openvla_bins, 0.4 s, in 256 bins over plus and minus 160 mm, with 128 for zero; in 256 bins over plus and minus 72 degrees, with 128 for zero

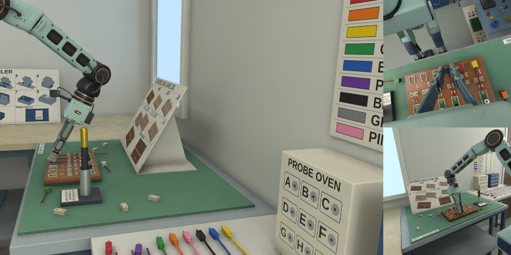R -419 81 1124, -47 88 3, -32 -20 93, 18. Base. Camera 374, 3 -98 -20

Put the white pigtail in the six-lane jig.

131 123 128 129 128 126 52 128 128 128
